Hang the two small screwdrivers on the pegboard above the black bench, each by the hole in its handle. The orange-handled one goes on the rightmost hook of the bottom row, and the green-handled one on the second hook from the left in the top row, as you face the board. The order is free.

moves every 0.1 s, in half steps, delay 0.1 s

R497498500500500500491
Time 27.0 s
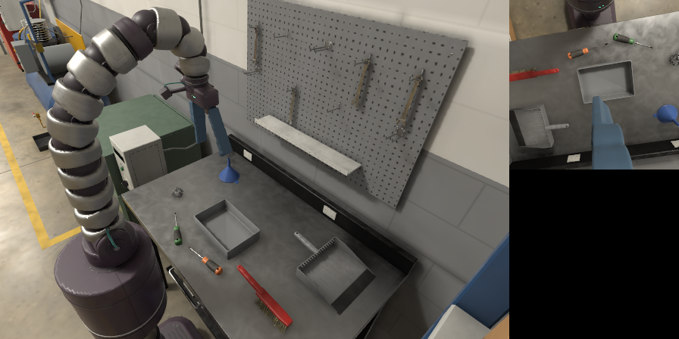C538 R464638455499600499435500576116e419563420

R494514505499496498500
R487540516496488498482
R477568526493480498500
R470588530492474499490
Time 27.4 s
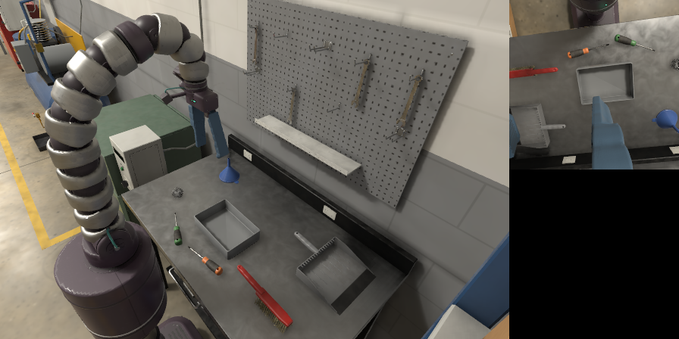C538 R462647458500600496429503570097e418565424

R464600535492470499500
R461604534493470498490
R456610531492470499500
R453608528492470499490
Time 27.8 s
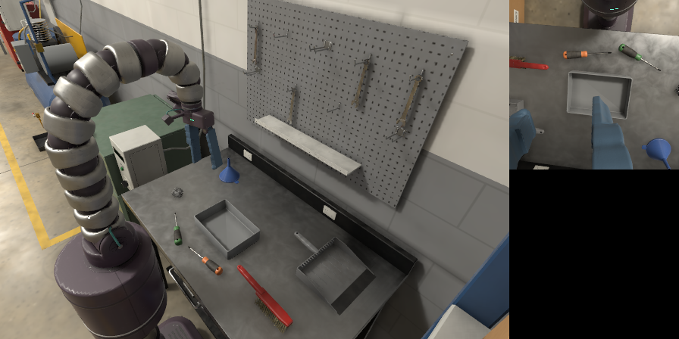C538 R454671466502599487415508552078e416572434

R452604524492470499500
R447610520493468501490
R447608517494470502500
R447606515494470502495e480548561
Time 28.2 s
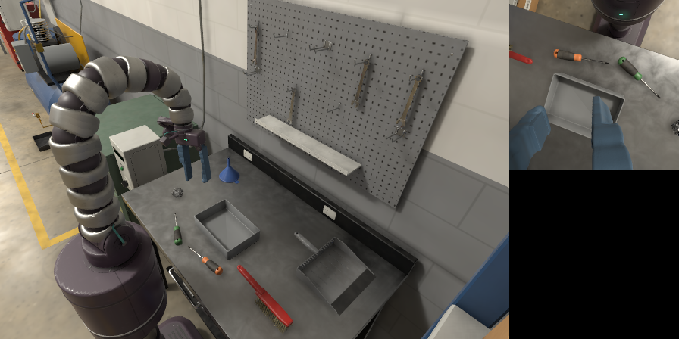C538 R444695471505598480405511530059e414581448

R442608508493468504500
R443604506493468504500
R439608498491468505500
R441606497492468506500
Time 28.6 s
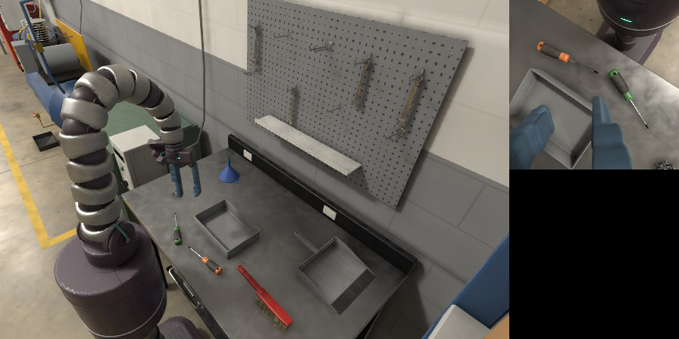C538 R432720472508596472401510505055e409594465

R440606490491468508500
R440608484491466508500
R446602485494468508500
R452594485495474509500
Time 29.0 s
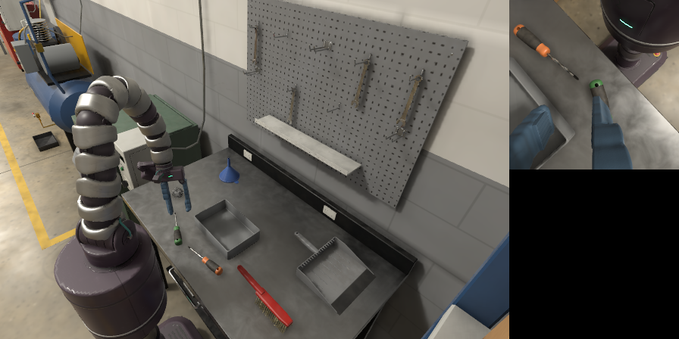C538 R420743470511593465402505480055e402612482

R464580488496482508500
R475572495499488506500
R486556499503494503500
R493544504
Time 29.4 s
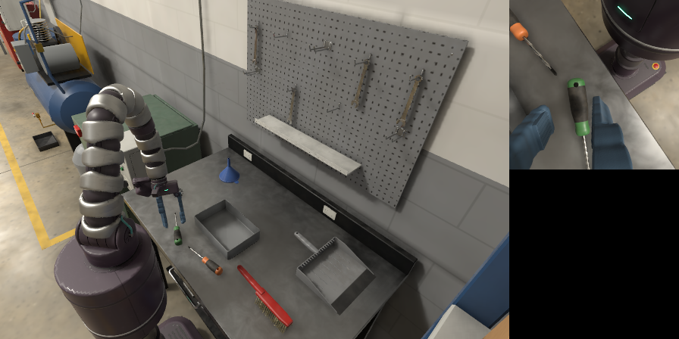C538 R414759469512592463405500470055e399627493

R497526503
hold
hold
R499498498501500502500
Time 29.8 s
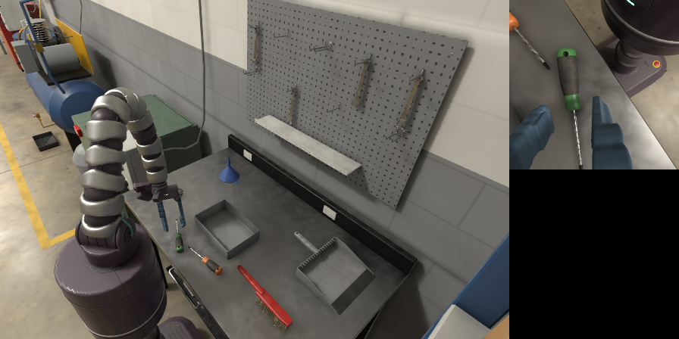C538 R414763469512593464405500470055e399630494

hold
R503498495
R511498476
R521498457498502501500
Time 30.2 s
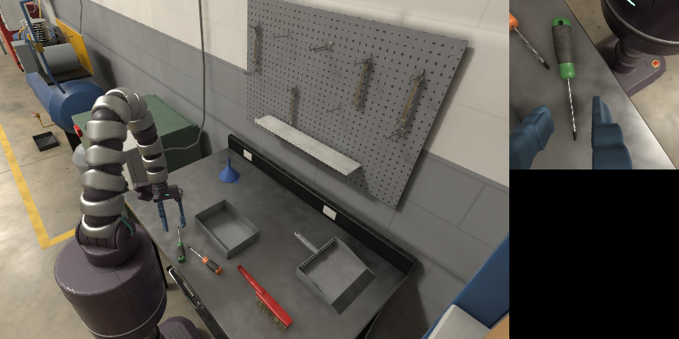C538 R415763468511593464405500470055e401630493

R528498443
R529498440498504501500
R524496441
R520496452498502501500
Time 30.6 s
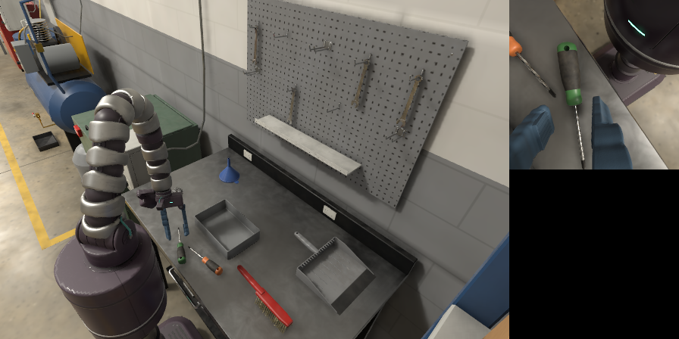C538 R421763455508593463404498473055e408631489

R515496462
R510498471497500500500
R505498483497500500500
hold
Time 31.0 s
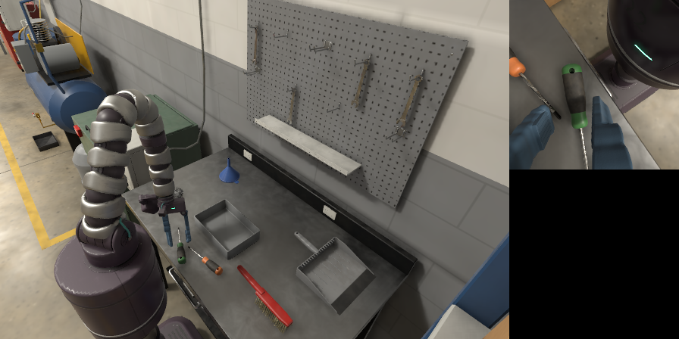C538 R423763450507592462404497473055e412631487

hold
hold
hold
hold
R499496496
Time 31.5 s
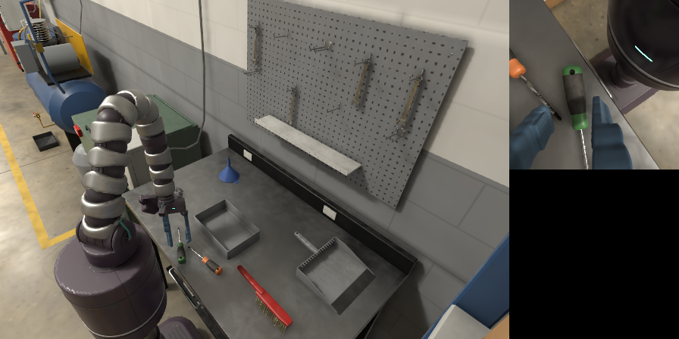C538 R423763450508592461404497473055e412632487

R501496494
hold
hold
R499496498500500500493
R502498496
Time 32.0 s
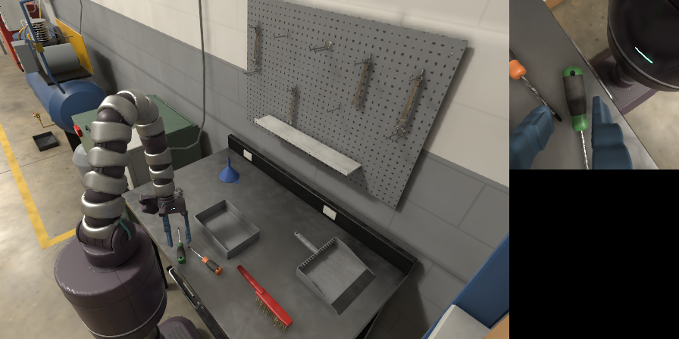C538 R423763449508592461404497473055e412631487

R504500492
R504500489498500501500
R504500489
R504500486498500501500
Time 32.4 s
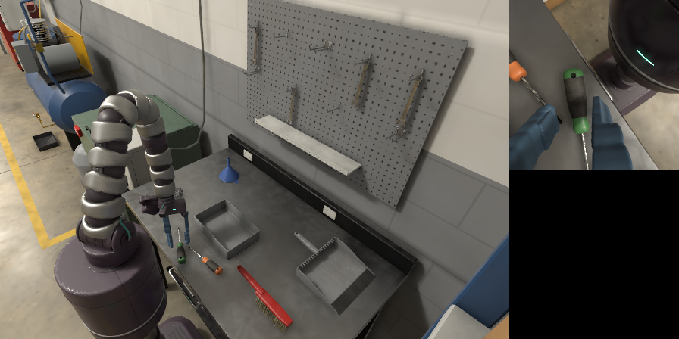C538 R424763448507592461404496473048e413632487

R505500488e525502495
R507500489e538502490
R508500491498500501500e542502489
R508500491e538504490
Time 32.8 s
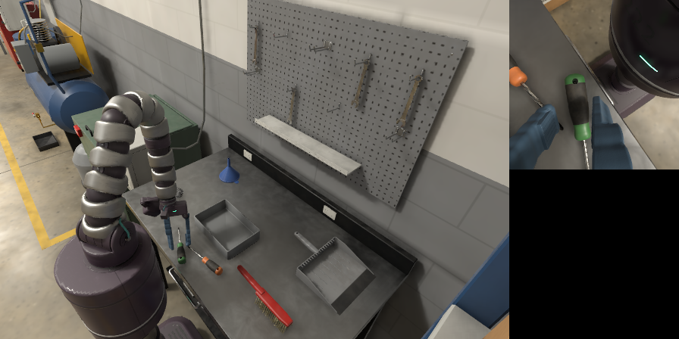C538 R425764446506591460404495473048e420633485

R506500492e528506493
R504502489e513506497
R505502488498500501500
R505502488
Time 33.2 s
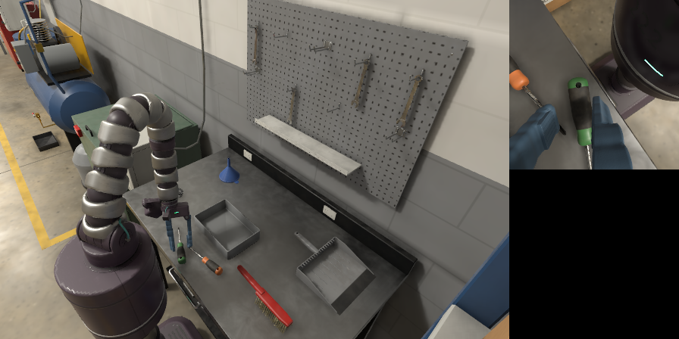C538 R426765444506591459404494473048e424634484

R505504491498500501500
R501506492
R501506492
R501506492
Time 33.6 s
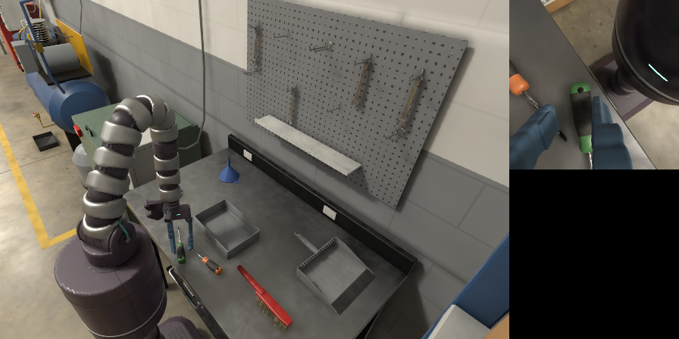C538 R427766443505591458404493473048e426636485

R501508494500500500500
R499510498
R499508498498500501500
R499508498
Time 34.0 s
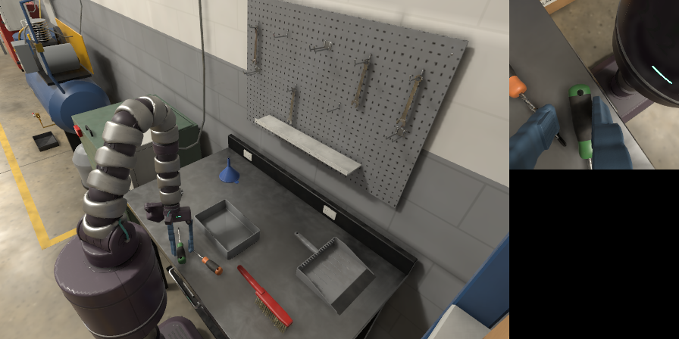C538 R427769442504590458404492474048e426639486

R500508497500500500495
R500508497
R500508500
R500506500
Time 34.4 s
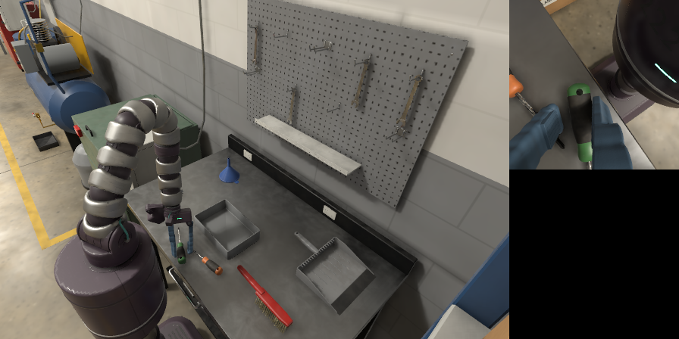C538 R427771442504590457404492474043e426642488

hold
hold
R499496496501500502460
R500498497498500501460
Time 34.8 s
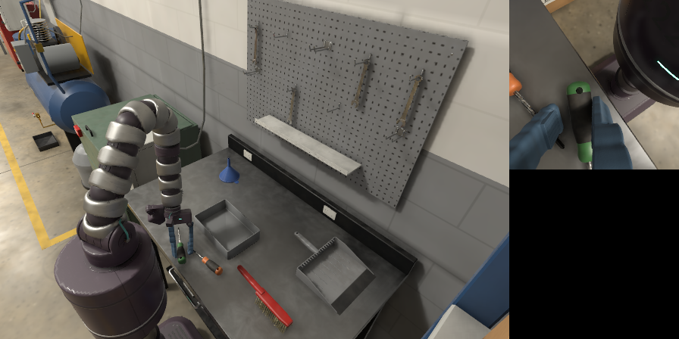C538 R427772442504590457404492474042e426642488

R500498497500500500462
R499498498
hold
hold
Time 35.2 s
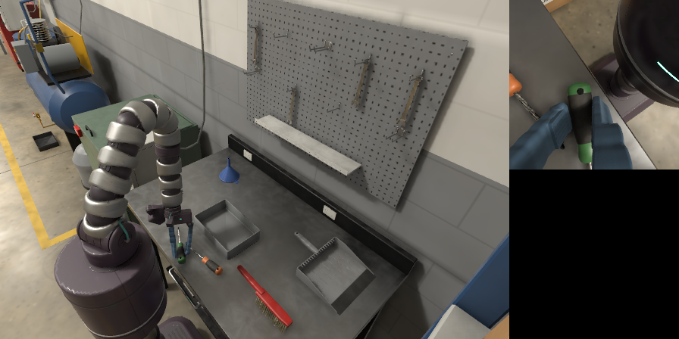C538 R427772442504590457404491474030e427642487

hold
hold
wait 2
R500492497e504494499
R500480497e504482499
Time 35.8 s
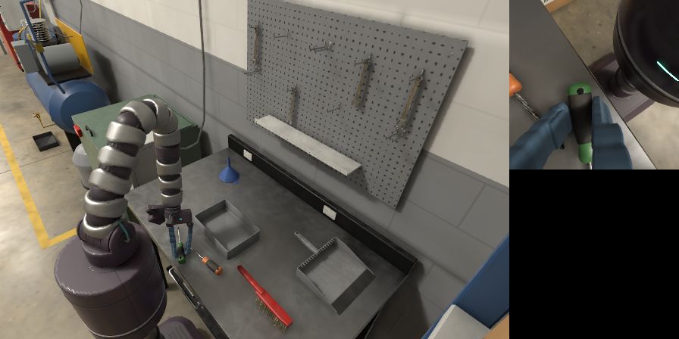C538 R427771442504590457404491474030e427641487

R499466498e503468500
R499454498e502456499
R499444498e502446496
R499440498e504442492
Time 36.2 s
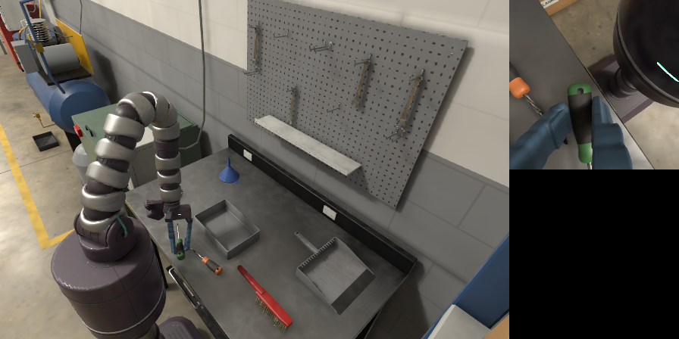C538 R427762442504590457404492474030e427632487

R499448498e503450497
R500452497e504456499
R500456497e503458500
R499454498e500456500
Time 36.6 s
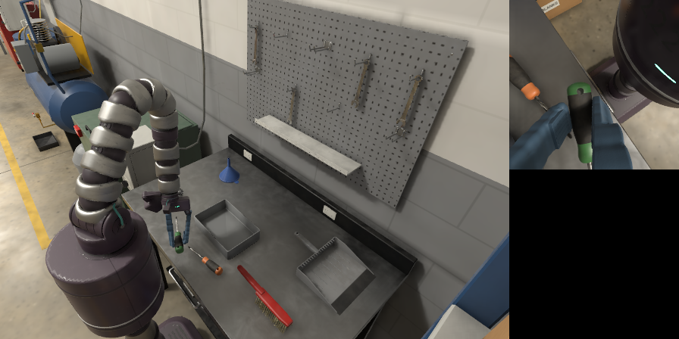C538 R427752442504590457404491474030e427622486

R499456498e500458503
R499454498e501456502
R499454498e503456500
R499454498e501458502
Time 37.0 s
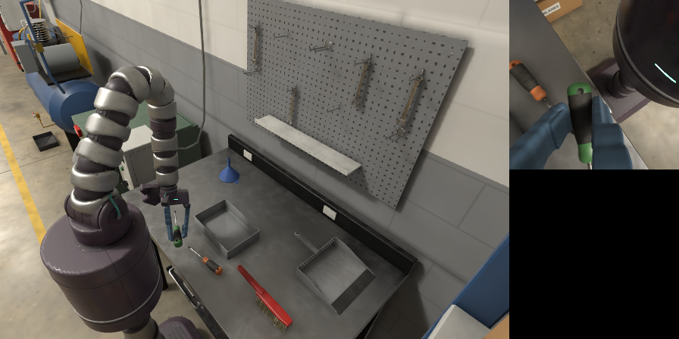C538 R427742442504590457404491474030e427612486

R500462497e499466506
R500474497e498478507
Re499494506
hold
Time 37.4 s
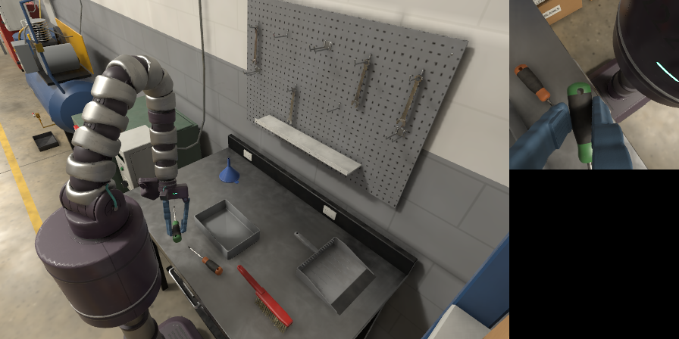C538 R427737442504590457404491474030e427607487

hold
R503494500
R517480517503492500500
R530464537504484499500
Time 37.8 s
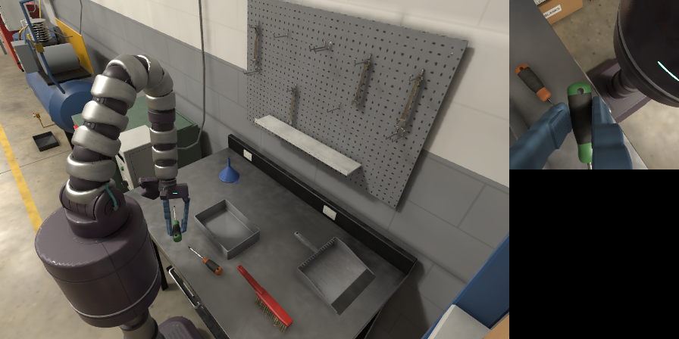C538 R429736444504591458405491471030e428605486

R546448556506476498500
R559438568507472496500
R564430575509470495500
R565424576508468494500
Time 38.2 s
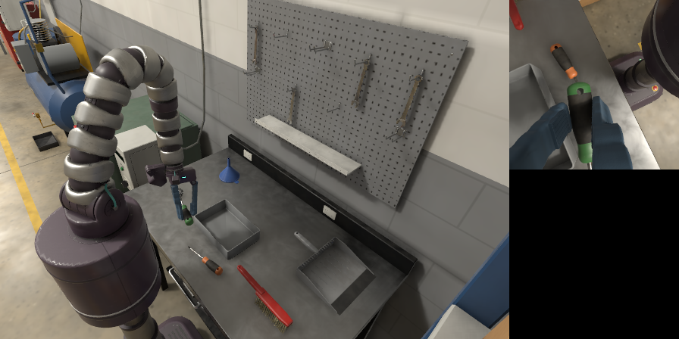C538 R440723458513593466412495453030e432590478

R564420575506466492500
R562418576505466491500
R561416574507466489500
R560414573507466489500
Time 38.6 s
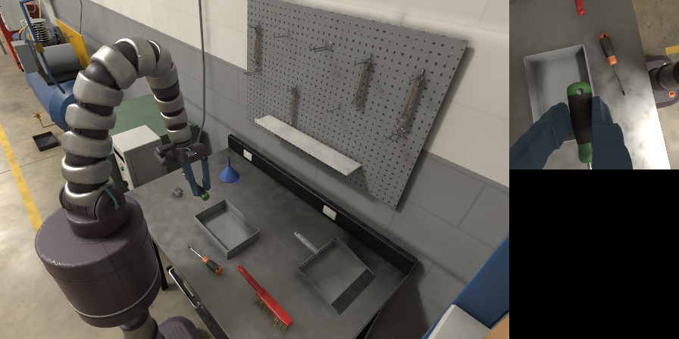C538 R454707475524594475426501432030e434578470

R560410570505468488500
R556410568504468486500
R556404568505466483500
R553402568506468485500
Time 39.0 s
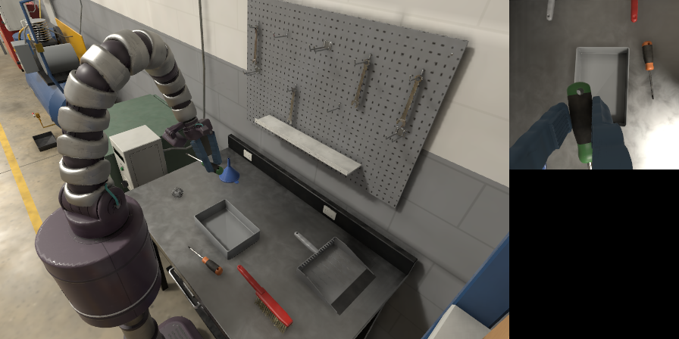C538 R466688490536592486445509417030e432568464

R552400566505468483500
R552400563503468482500
R550396565502466480500
R546396563502466480500
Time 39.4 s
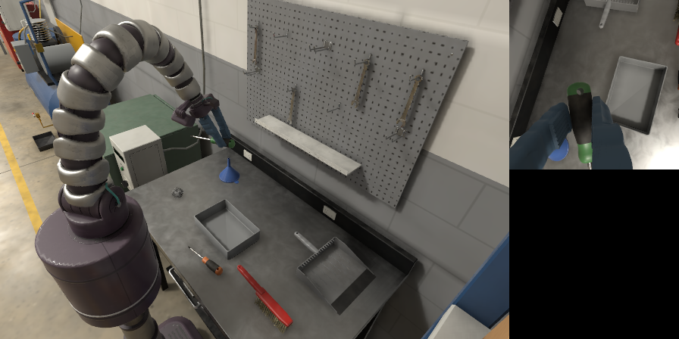C538 R478667504547588498468515407030e430560460

R545390561502466480500
R543392555501468479500
R541388557499468477500
R537390555498468478500
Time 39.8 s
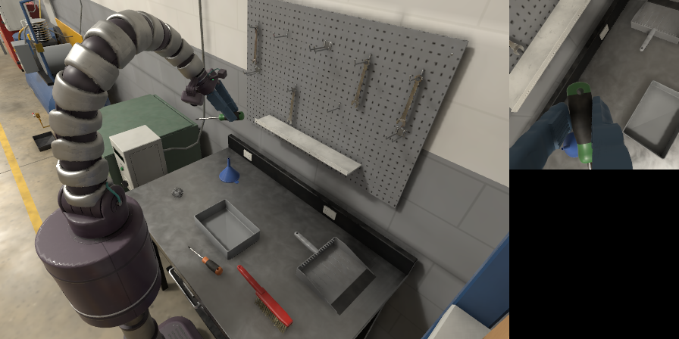C538 R487645517557581510493517402030e428553458

R536388553497468477500
R536386553497468474500
R530384553494468474500
R527382552493468475500
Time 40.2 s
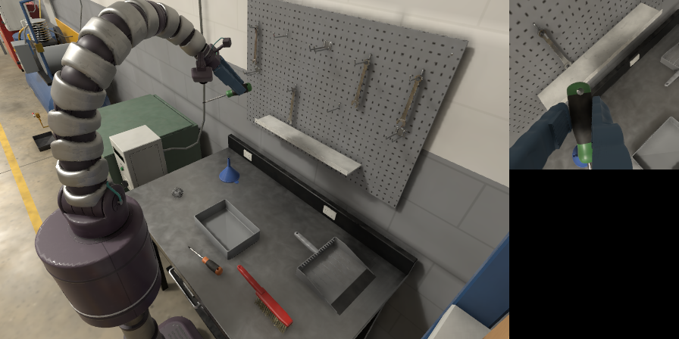C538 R495621529565573521519511403030e425548457

R525382549491468474500
R524380548492470471500
R520386543492472471500
R517394540491474474500
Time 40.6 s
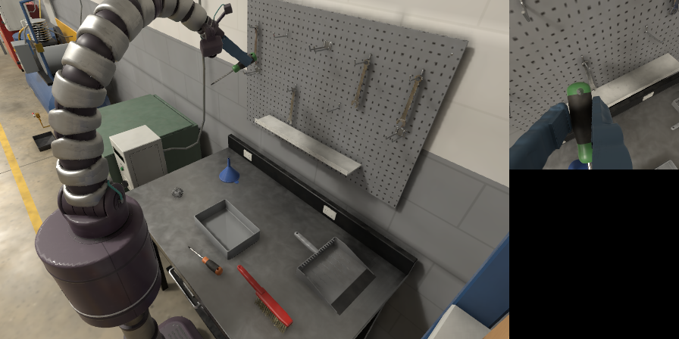C538 R500597540571564531542498409030e423544460

R515404534491476476500
R510416528492480478500
R508432522495486481500
R504448517495488484500
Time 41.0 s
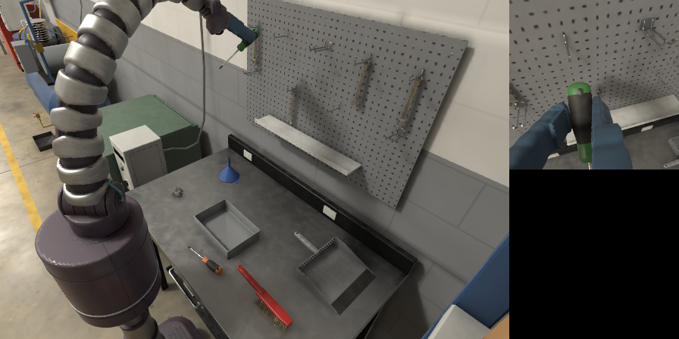C538 R503580547573557538554485417030e421543463

R502470509
hold
hold
hold
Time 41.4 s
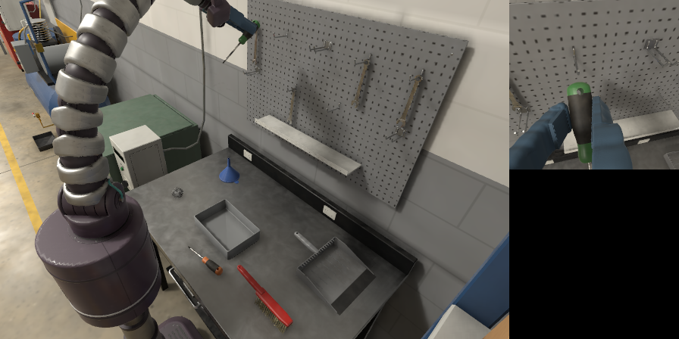C538 R503577548575554539555482419030e420542463

hold
hold
R496494495
hold
hold
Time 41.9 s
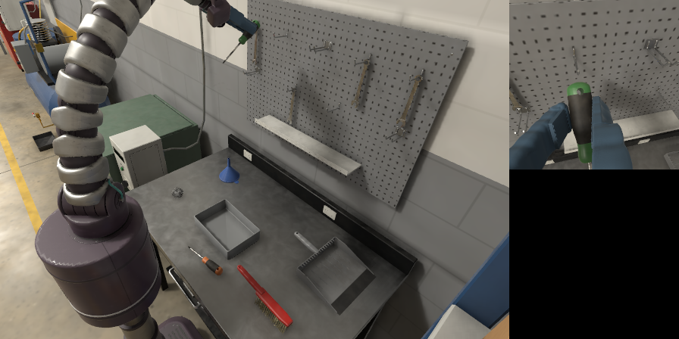C538 R503576548575554539555482419030e420542463

hold
R516498507496502498500
R534500519495502497500
R541506528496504495500
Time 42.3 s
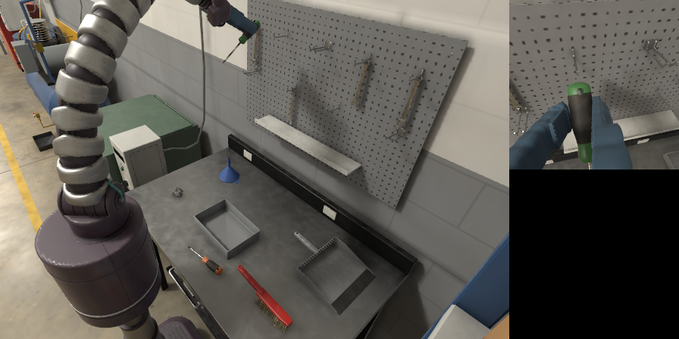C538 R506576549574555538555481419030e422545469

R540510527498504494500
R536508522e509538549
R531510519501502494500
R524506511
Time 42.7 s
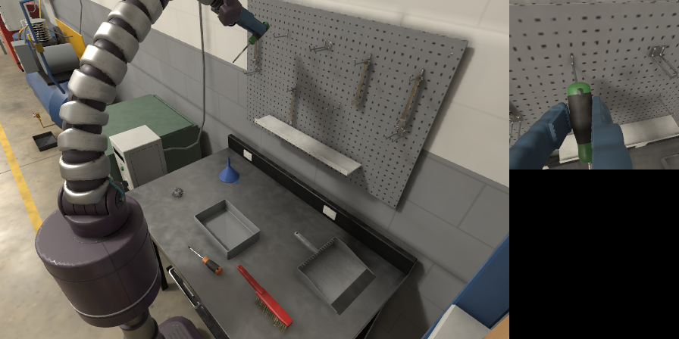C538 R514579556576555536554479418030e424552480

R518504509
R508498501
R502496496
hold
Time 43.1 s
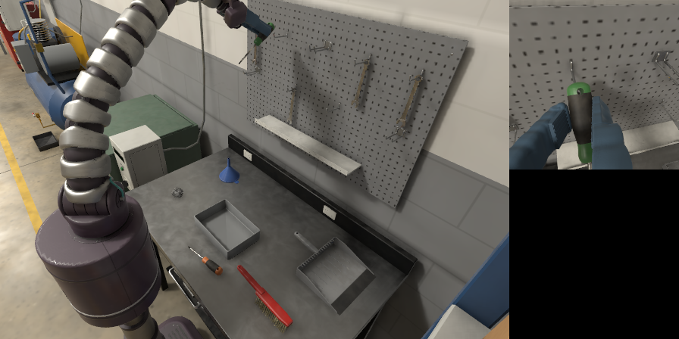C538 R517580558577553535553478418030e424555483

R499496496
hold
R502500496
R502502496
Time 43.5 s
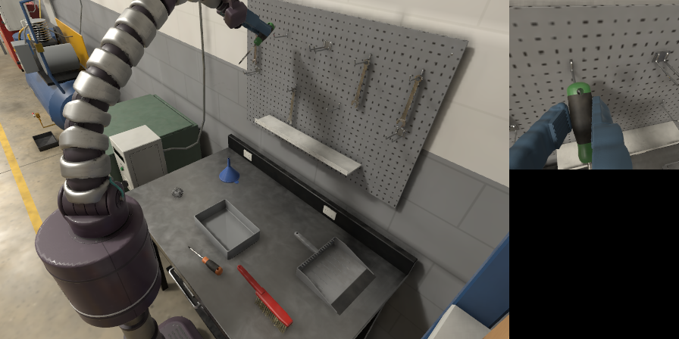C538 R517580558577553535553478418030e425555483

R503502497
R503502497e507498496
R503502497
R505504496
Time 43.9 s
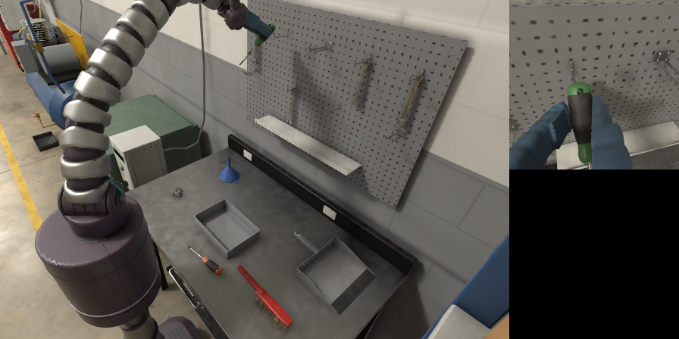C538 R518582559578553535552477418030e426555483

R503502497
R502502499
R502504499
R503506500
